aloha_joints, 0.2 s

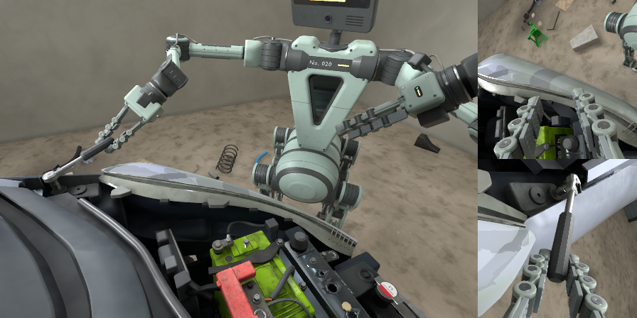R joints 100 72 -98 105 -139 71 30, 670 -481 924, 69 -44 -57, -3 -81 59, 19. L joints 76 37 -43 84 -65 99 -83, 553 83 1017, -17 -72 -67, -71 56 -42, 37. Torso joints 283. Camera 1081 26 1265, -77 -28 -57, -35 94 1
[1.330, 0.640, -0.756, 1.474, -1.132, 1.725, -1.452, 0.32, 1.739, 1.251, -1.709, 1.831, -2.430, 1.234, 0.516, 0.16, 0.283]

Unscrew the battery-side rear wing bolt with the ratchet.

[1.330, 0.639, -0.756, 1.474, -1.132, 1.725, -1.452, 0.32, 1.736, 1.248, -1.713, 1.834, -2.437, 1.232, 0.498, 0.00, 0.283]
